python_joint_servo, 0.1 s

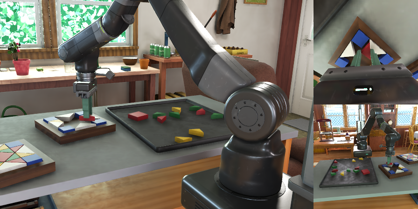R joints -26 55 61 0 63 -31, 653 212 932, 0 0 -100, -84 55 0, 28. Torso joints 496. Base. Camera -445 547 1278, 84 -47 -26, -48 -87 2
arm.servo_j([-0.448, 0.966, 1.069, 0.000, 1.108, -0.546])
arm.gripper.move(0.028)
torso.move(0.496)
base.move(0.000, 0.000, 0.000)

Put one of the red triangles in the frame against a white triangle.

arm.servo_j([-0.448, 0.971, 1.069, -0.001, 1.104, -0.546])
arm.gripper.move(0.023)
